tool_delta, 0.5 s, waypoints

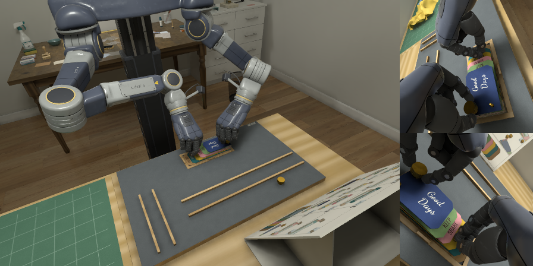R -59 526 577, -9 99 -5, 56 1 -83, 0, tips 15 41 124, 23 48 125, 6 49 125, -10 43 58, -22 40 53. L 59 507 609, -1 100 0, 74 1 67, 7, tips 11 -31 125, 20 -60 126, 7 -45 69, -10 -41 62, -22 -41 56. Base. Camera 571, -4 61 79, 100 6 0

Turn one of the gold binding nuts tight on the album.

R500499506501499500500t501506498i499500499m500498499r500500500l500500500 L499500500500500500493t490495499i509504499m500500500r500500500l501500499 B500500500
